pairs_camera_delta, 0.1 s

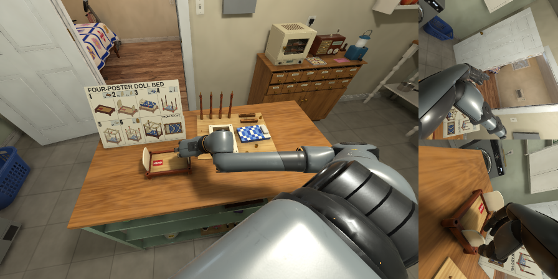R -91 53 688, -16 10 98, -98 9 -17, 31, tips 17 23 124, 26 70 125, 6 70 124, -13 42 61. L -335 -103 126, 25 -82 52, 88 -4 -47, 96, tips 17 13 122, 29 -106 123, 6 -107 125, -18 -107 121. Base. Head -33 50. Camera 659, 0 -65 -76

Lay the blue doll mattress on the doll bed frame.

R: position x=+29 y=-24 z=-10 rotation rx=-2.2 ry=+3.8 rz=+4.1 grip=+31 thumb thumb_x=+0 thumb_y=-18 thumb_z=+0 index index_x=+2 index_y=+18 index_z=+0 middle middle_x=+0 middle_y=+18 middle_z=+0 ring ring_x=+0 ring_y=-1 ring_z=+4 | L: position x=+0 y=+0 z=+0 | base forward=+0 left=+0 turn_left=+0.0 | head pan=+0.2 tilt=+0.0
